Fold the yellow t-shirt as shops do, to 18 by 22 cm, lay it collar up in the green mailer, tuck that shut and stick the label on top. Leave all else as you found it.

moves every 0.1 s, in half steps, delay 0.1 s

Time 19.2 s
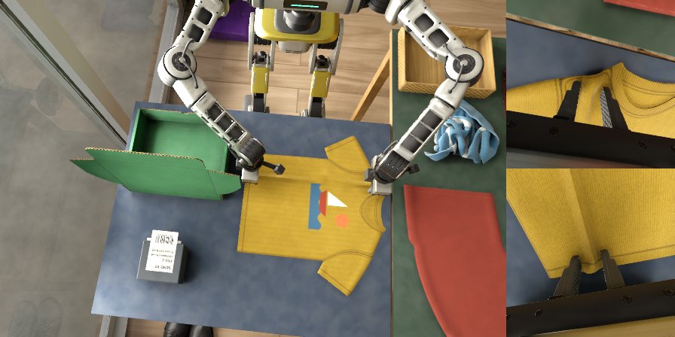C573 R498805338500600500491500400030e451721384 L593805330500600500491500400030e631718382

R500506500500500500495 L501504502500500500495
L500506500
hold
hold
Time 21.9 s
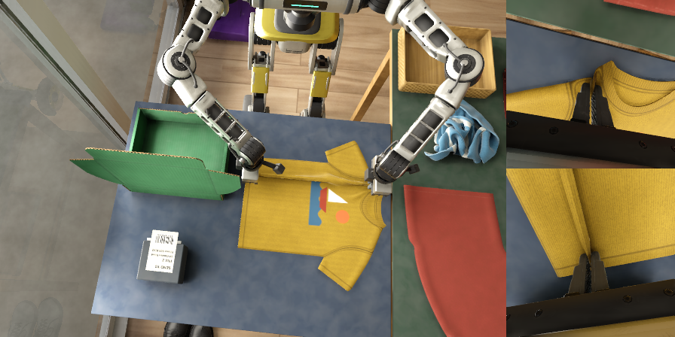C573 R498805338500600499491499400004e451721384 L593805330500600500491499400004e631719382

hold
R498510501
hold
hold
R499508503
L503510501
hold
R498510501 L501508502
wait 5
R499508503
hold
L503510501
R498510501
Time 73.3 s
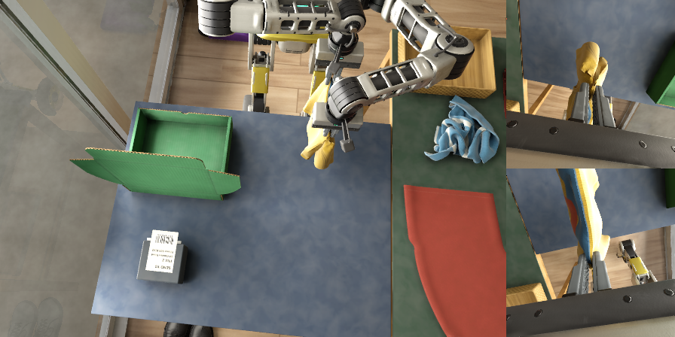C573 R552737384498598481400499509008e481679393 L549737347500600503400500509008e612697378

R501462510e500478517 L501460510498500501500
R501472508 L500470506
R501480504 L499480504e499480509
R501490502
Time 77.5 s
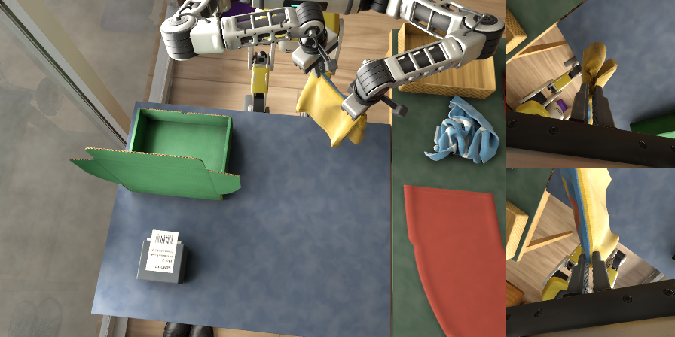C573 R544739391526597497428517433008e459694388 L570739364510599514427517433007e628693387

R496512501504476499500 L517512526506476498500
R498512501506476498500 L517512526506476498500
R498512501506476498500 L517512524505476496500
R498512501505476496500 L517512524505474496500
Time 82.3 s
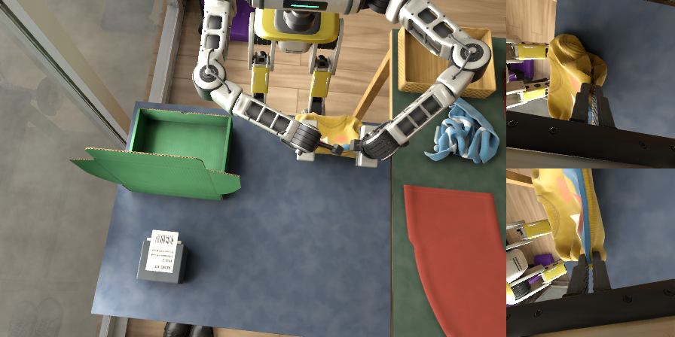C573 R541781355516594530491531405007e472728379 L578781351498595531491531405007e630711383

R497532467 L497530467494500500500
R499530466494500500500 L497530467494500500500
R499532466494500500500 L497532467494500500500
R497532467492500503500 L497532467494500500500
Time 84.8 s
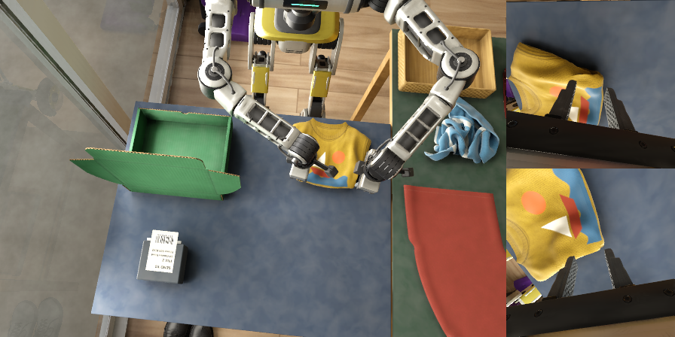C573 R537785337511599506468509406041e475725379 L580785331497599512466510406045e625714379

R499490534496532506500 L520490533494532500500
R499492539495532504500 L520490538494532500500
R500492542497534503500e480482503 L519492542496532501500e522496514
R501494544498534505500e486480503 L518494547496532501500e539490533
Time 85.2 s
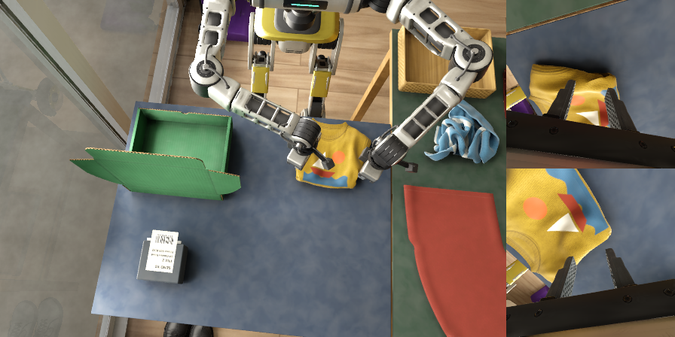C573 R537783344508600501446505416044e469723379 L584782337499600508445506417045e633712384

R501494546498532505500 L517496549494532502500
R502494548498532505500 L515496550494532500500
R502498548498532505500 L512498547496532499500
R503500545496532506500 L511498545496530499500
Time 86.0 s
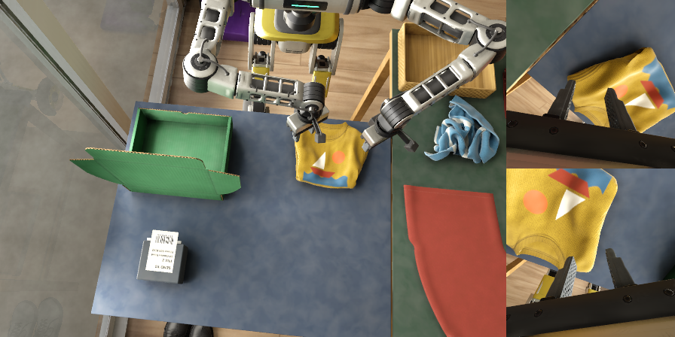C573 R538781364500600491412496453044e467718380 L590781357501600498411500454042e649712399

R505506539490532497500e500490500 L503506533489530498500
R508508540490530495500e508494499 L502508531489530498500
R508512540490530495500 L502512531489530498500
R508514540490530495500 L502514531489530498500
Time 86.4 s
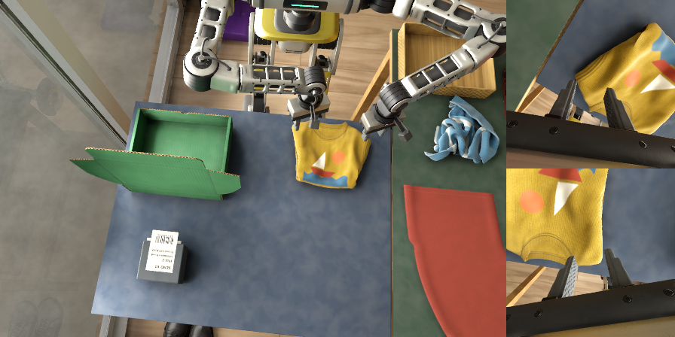C573 R539782372500599485404496472041e467716380 L590782363501599490404498472042e652713403

R509516539490530495500 L504516530488530496500
R509516539490530495500 L504516528488530496497
R508516535492528496500 L502516525490528497500
R508514529492524496500 L502514523491524499500
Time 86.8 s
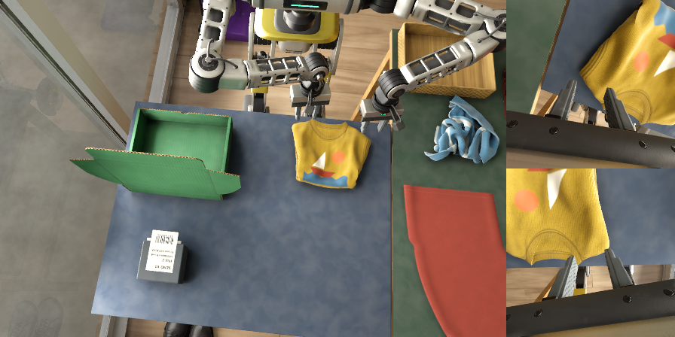C573 R541785380500597477400498494041e472718379 L591785369500598481400499494039e655715408

R506512523495518498500 L502512518493518498500
R504508518496512499500 L500508513496512499500
R503504508497506499500
hold
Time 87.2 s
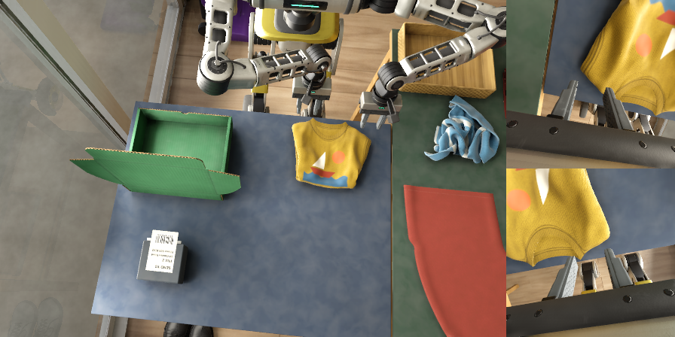C573 R542788385498596473400500508041e476720379 L591788373498597476400500508039e658718412

R500500500
hold
R500500500500500500497
R499502498503496501500 L495502504500504500500
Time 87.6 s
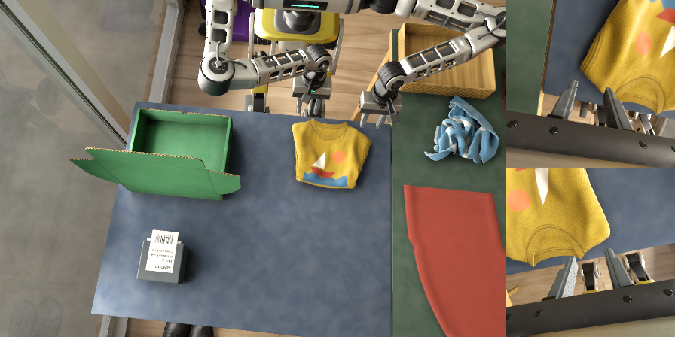C573 R542788385498596472400500509041e476720379 L591788373498597476400500509039e658718412

R501504497503492501500 L489506506502510499497
R501508496504486501500 L482510509504514499500
R502514493504482501496e492500501 L478514510504518499500e488492477
R501520491504478501500 L474518511504524499500
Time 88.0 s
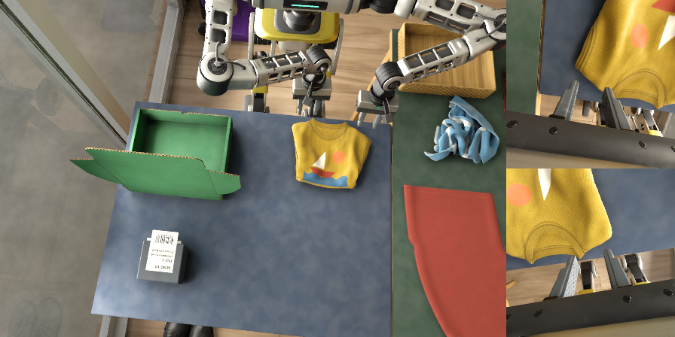C573 R542789385499597475400500501034e476720379 L589789375497597478401500516036e657718410

R504522492504476501500 L476522510506526498496
R502526493506474500500 L480526509506526498500
R502530493506474500500 L486528507506526498500
R502530493506478500500 L491528503506522498500
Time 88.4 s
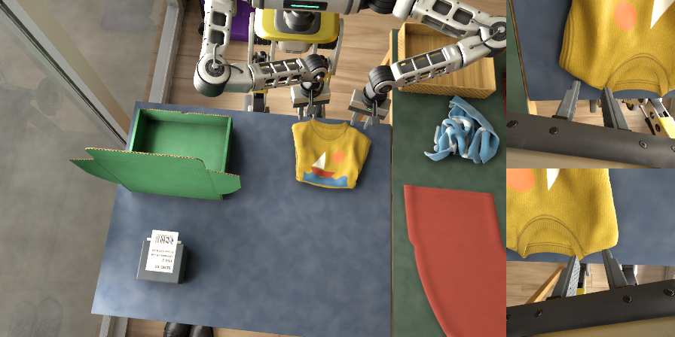C573 R543794383503598479401500483034e474722379 L584794377494598482406501535032e654717405

R502526493506484500497 L494528502504516499500
R501522496505490502500 L496524501502512499500
R499518498504494501500 L498518501502508499500
R500510500502496499500
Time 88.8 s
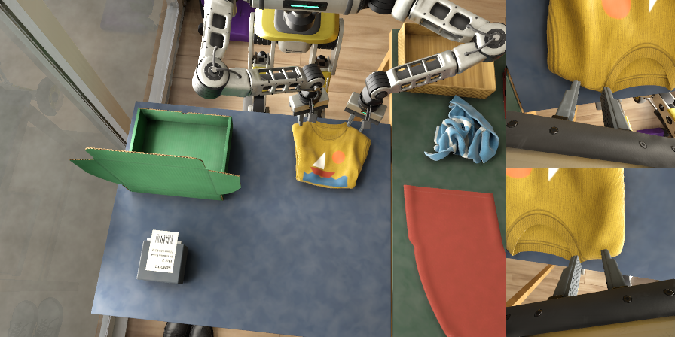C573 R543800382504598483404500473031e472725379 L583800377493599485411501545032e652719402

R500502500
hold
L500500500
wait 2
R500504500 L500504500
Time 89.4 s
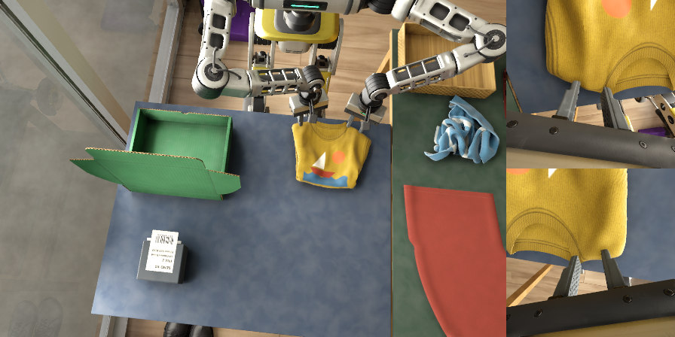C573 R543800382505599484404500472031e472726379 L583801377493599486411501546032e651719401

R500510500 L500508500
R499516498 L500514500
R499516498 L500516500
R500516500 L500516500
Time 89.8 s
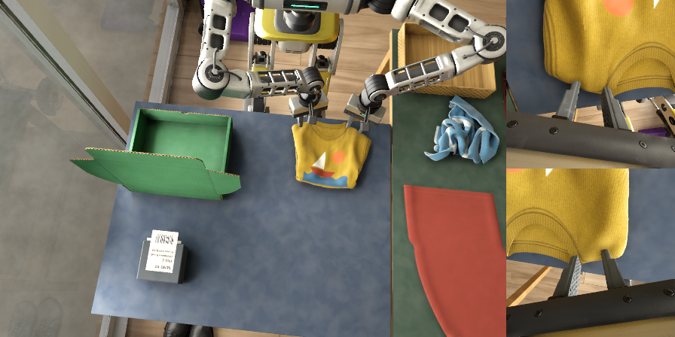C573 R543803382505599484404500472031e472727379 L583803377494599486411501546032e651720401

R500516500 L500512500
R502514499
R500512500 L500502500
R500510500 L500504500
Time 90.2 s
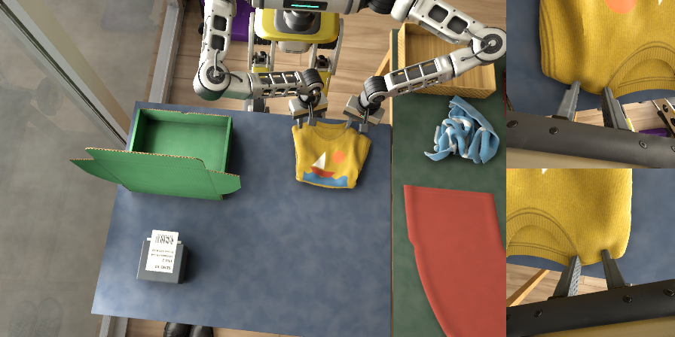C573 R543805381505598483404500472032e473729379 L583805377494599486411501546032e650721400

R501508502
R501506502
L502502499
R500506500502500499495 L502504499500500500495
hold
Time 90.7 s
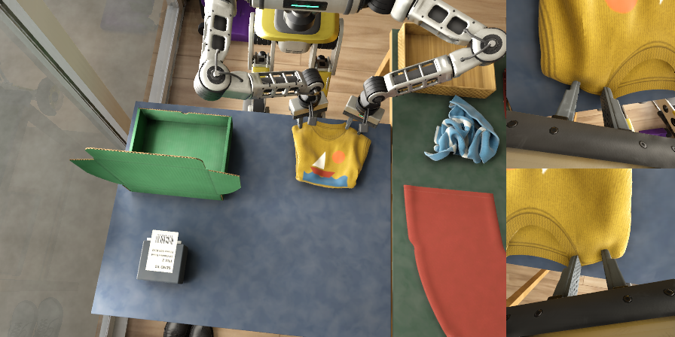C573 R543805382505598483404499472032e473729379 L583805377493599486411501546032e650721400

R501504502
hold
R500506500502500499496 L499504498500500500496
hold
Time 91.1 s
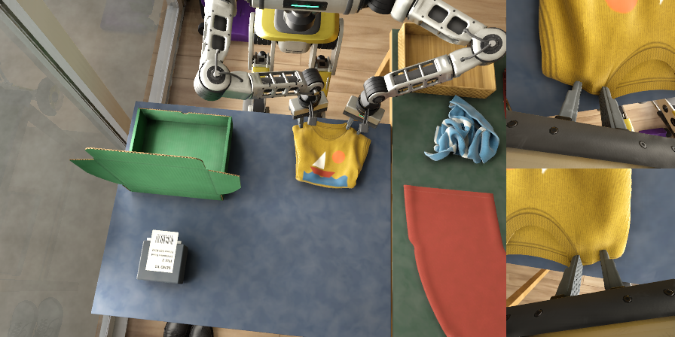C573 R543805382504598483404499472023e473729379 L583805377493599486411500546023e651721400

hold
L502504499
R500506500502500499496 L502504499500500500496
hold
hold
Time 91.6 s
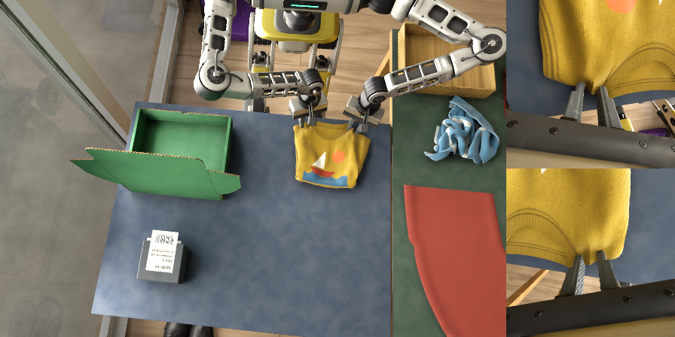C573 R543805382504598483404499472020e473729379 L583805377493599486411500546019e651721400

hold
R500504500502500499495 L502504499499500498495
R500506500
hold
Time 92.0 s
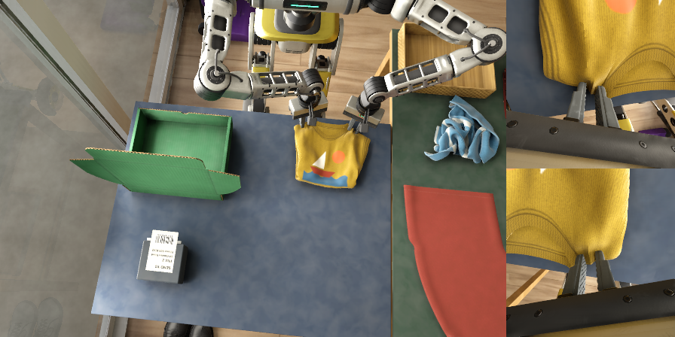C573 R543805382504598483404499472015e473729379 L583805377493599486411500546015e651721400

hold
R501506502502500499496 L502506499500500500496
hold
hold
hold
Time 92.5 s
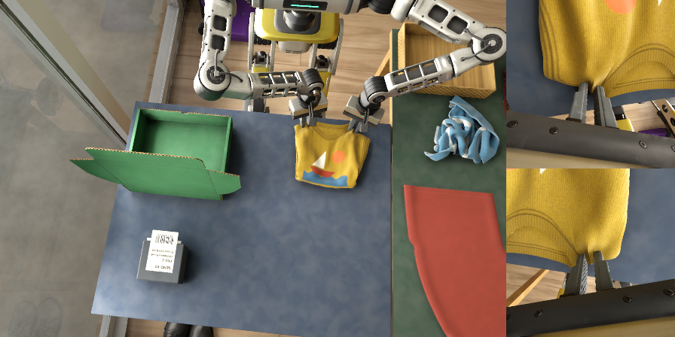C573 R543805382505599483404500472012e473729379 L582805377493599485411500546011e651721400

R500506500502500499497 L502506499501500497497
R500506500502500499497
R500506500500500500497
hold
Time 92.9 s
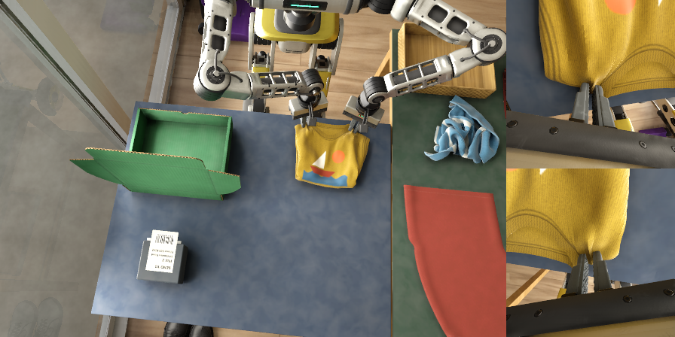C573 R543805382505599484404500472004e473729379 L582805377493599486411500546007e650721400

L502504499500500500497
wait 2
L502506499
hold
L504504499500500500490
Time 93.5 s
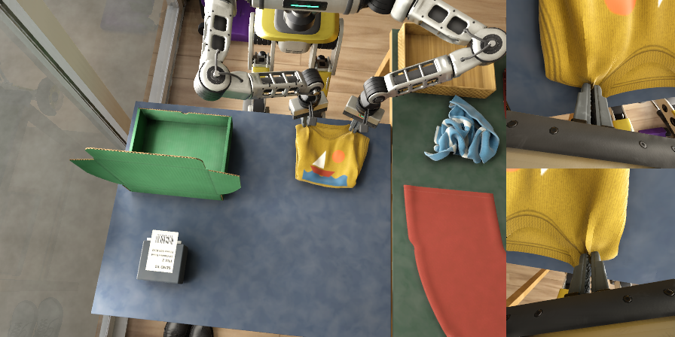C573 R543805382505598483404500471004e473729379 L582805377493599486411500546003e651721400

R499508498
hold
R498506501 L502506499
hold
hold
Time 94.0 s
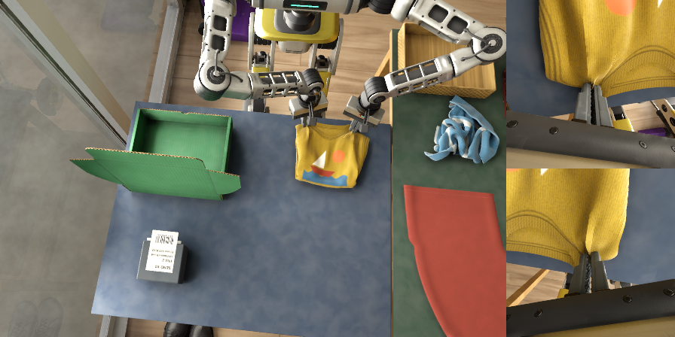C573 R543805382505598483404500471004e473729379 L582805377492599486411500546003e651722400

L502504499
hold
hold
hold
hold
hold
hold
hold
hold
L502506499
hold
L502504499
hold
R499508498
hold
R498506501
hold
L502506499
hold
L502504499
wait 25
R499502498 L502498499499498498500
R499494498503502501500 L501492497
R499484496 L501482496499498498500
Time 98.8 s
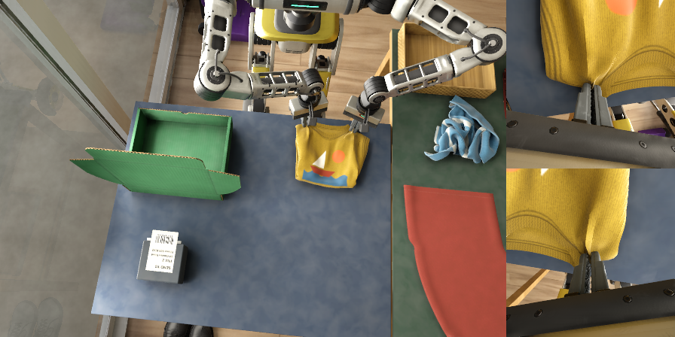C573 R543805382505598483404500472004e473729379 L583805377493599486411500546003e651721400

R496476495502504499500 L501474496502496499500
R496468495 L501466496502494499500
R499464492500504500500 L499464492
R499464490501506502500 L499464490499494498500
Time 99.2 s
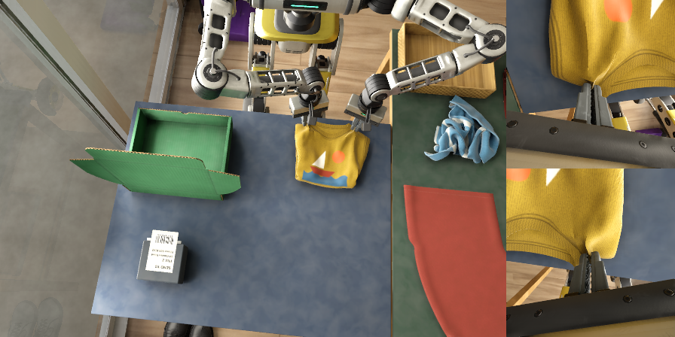C573 R543799381505599484403500474004e472727379 L583799376494599486410500543003e651719401

R498464488503506501500 L498464488502494499500
R499464485502506499500 L498464488502494499500
R498466484502506499500 L499464485502494499500
R498468484501506502500 L498468484
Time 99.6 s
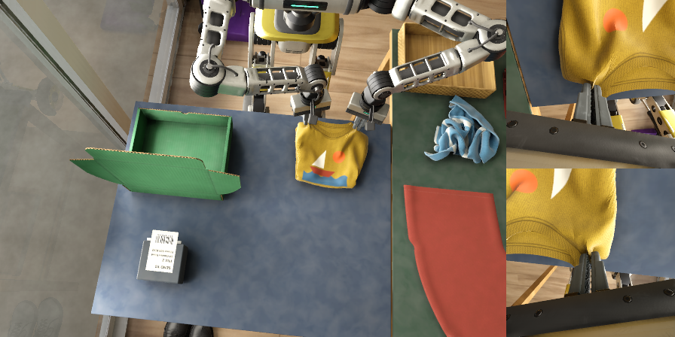C573 R543791378504599485402501478004e471723379 L582791374495599487408500539003e651716401

R501472485501504502500 L498474484500496500500
R500480489 L498482488500496500500
R499486492500502500500 L499486492
R498494494 L501492496499498498500
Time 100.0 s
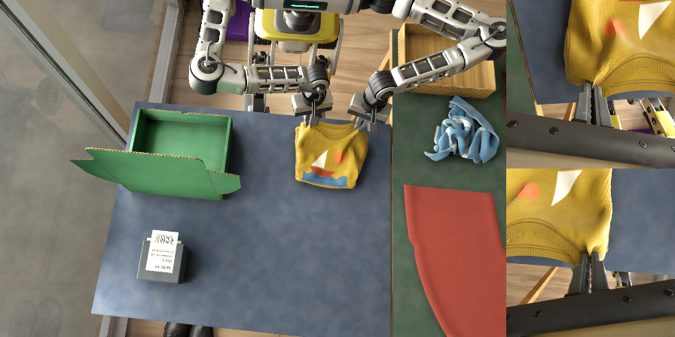C573 R543786375503599486402500480004e470720379 L582786371495599487407500537003e651714401

hold
L500500500
R500500500
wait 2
R499494498500502500500e498488501 L499494498
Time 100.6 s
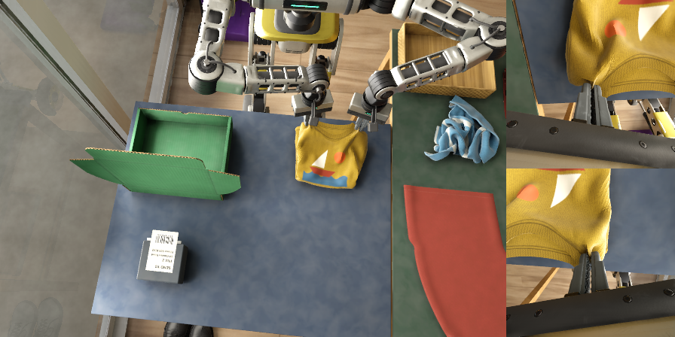C573 R543786375503599486402500481004e470719379 L582785370496599487407501536003e650713401

R500486494500504500500 L500486494502498499500e497486499
R500476489502506499500 L499478490503494501500
R499470485503506501500 L497472486503494501500
R497464480503508501500 L498464482502492499500
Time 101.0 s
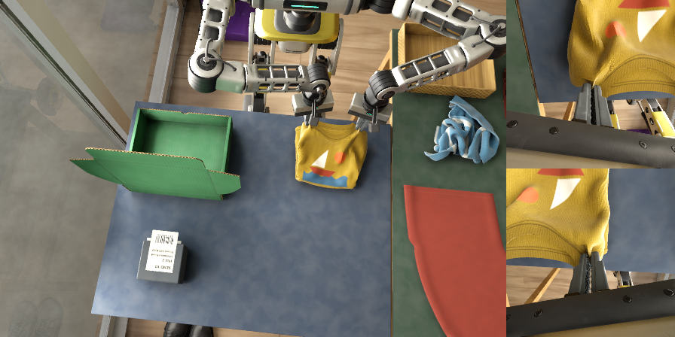C573 R543783373503599486401501484004e470717379 L582782369496599488406500534003e650711400

R498460477501508502500 L498460477502492499500
R497460473500510500500 L497462473502490499500
R496462472502510499500 L499464473502490499500
R496464470503510501500 L496466472502492499500
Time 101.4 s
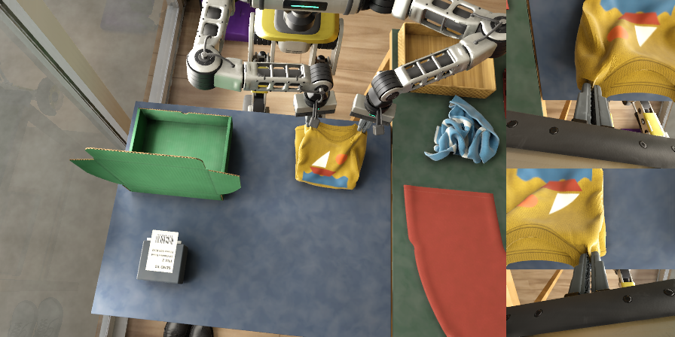C573 R542775369501599487401500490004e470713380 L581775365497599489404500528003e648708399

R498466469503508501500 L498466469504492499500
R498468469502508499500 L497468467502492499500
R496470465502508499500 L497470467502492499500
R496470463503506501500 L498470463502492499500
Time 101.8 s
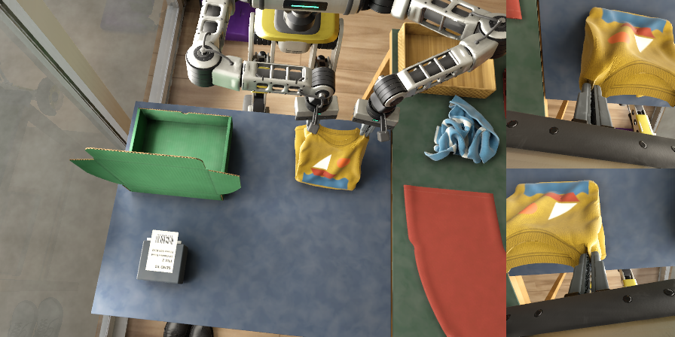C573 R542767362501599489400500496004e470711380 L580767358498600491403500523003e645706397

R497472461503506501500 L499472460502494499500
R496474459502506499500 L496474459502494499500e477482483
R496476457502506499500 L496478457502494499500
R496480457503506501500 L496480457502494499500
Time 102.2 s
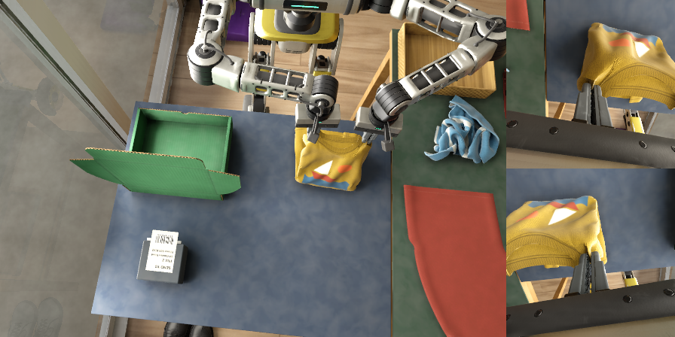C573 R541761354500600491400500501004e472709380 L580761350498600493402500518003e641703393

R496486457503508501500 L497486456502494499500
R495488455 L497488455502494499500
R495488455502506499500 L497488455502494499500
R496492459503506501500 L496490459502494499500
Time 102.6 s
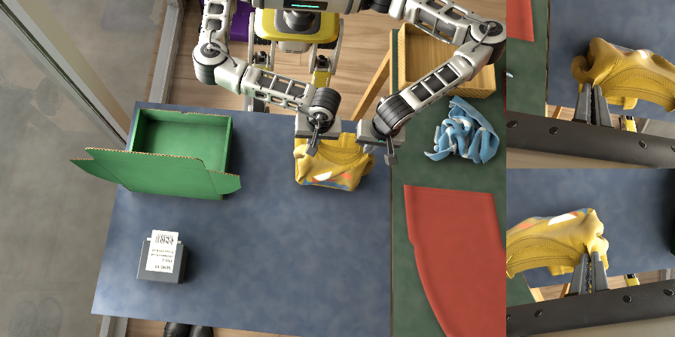C573 R540758345500600493400500505004e475708380 L579758341499600494401500514003e636701389

R498494463503506501500 L498494463500494500500
R498496471 L498498471
R497498480500502500500 L500498481500498500500
R499500490 L499498490
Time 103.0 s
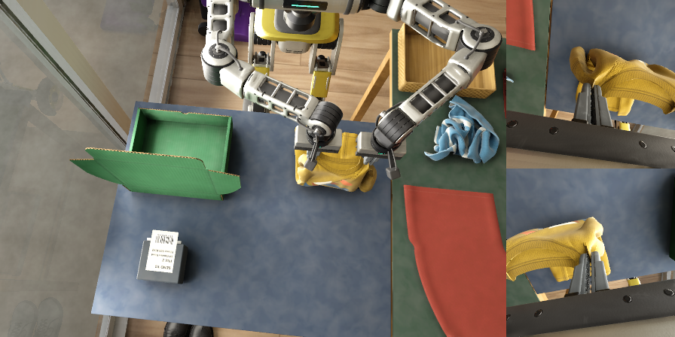C573 R539756337499600495400500509004e480709380 L578756333499600495401499510003e631701385

R499500496 L501500496
hold
hold
hold
hold
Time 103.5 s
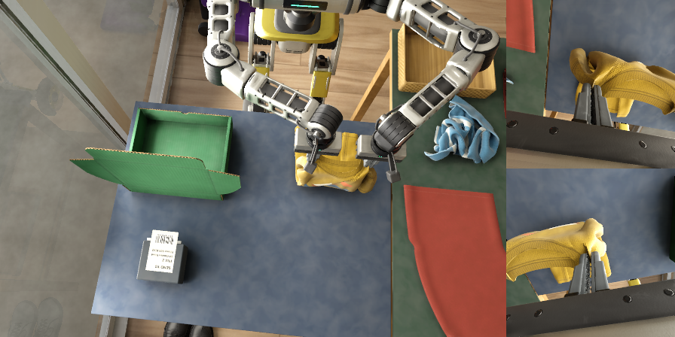C573 R539756336499600495400500509004e481709380 L578756332499600496400499510003e630701385

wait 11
L500500500
R498500501 B500500501
R496500499e498492501 L498500501 B500500503
R496500499500502500500 L496500499 B500500505
R496498501 L496500499 B500500506
R492500501 L493500498499502498500 B501500507
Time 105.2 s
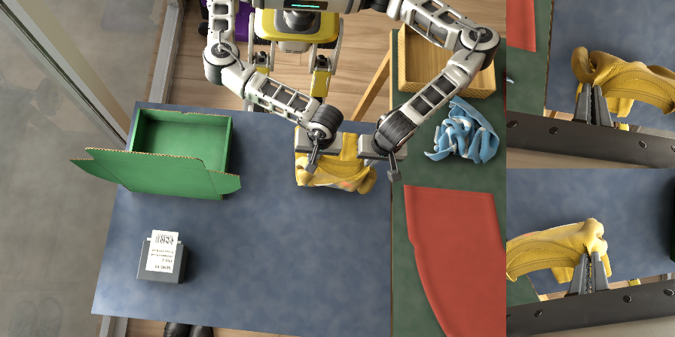C573 R540756336500600495400500509004e481708380 L578756332499600496400499509003e630701385

R487500500500502500500 L490500497 B501500509
R485500501500504500500 L488500496500502500500 B501500510
R486500503 L486500496500502500500 B500500512
R484500502500504500500 L483498495500504500500 B500500513
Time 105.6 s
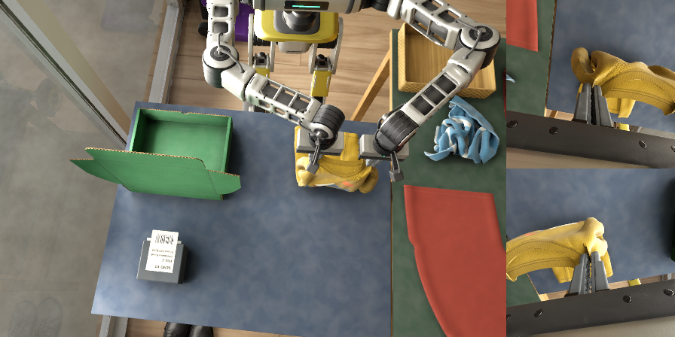C573 R541756336500600495400500508004e481708378 L580756332499600496400500508003e630701386

R481500500500506500500 L479498495500504500500 B501500515
R477500500501506502500 L476500493500506500500 B501500516
R475500500501506502500 L476500492500506500500 B501500517
R473500503500506500500 L474500492500506500500e478492491 B501500518
